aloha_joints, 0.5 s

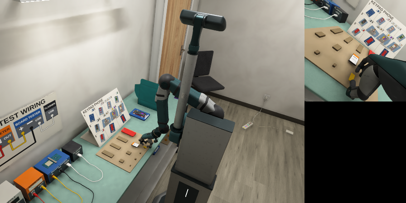R joints -96 61 129 -47 11, -2 398 20, -11 -2 -99, 5 100 -2, 16, tips 17 25 107, 17 69 108, 6 43 74. Torso joints 790. Base. Camera -1012 -59 1150, 77 34 -55, 45 -89 9
[-1.672, 1.072, 2.251, -0.813, 0.185, 0.16, 0.017, 0.025, 0.107, 0.017, 0.069, 0.108, 0.006, 0.043, 0.074, 0.790, 0.000, 0.000, 0.000]

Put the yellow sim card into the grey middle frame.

[-1.674, 1.115, 2.221, -0.828, 0.186, 0.17, 0.017, 0.025, 0.107, 0.018, 0.069, 0.108, 0.006, 0.043, 0.074, 0.790, 0.000, 0.000, 0.000]
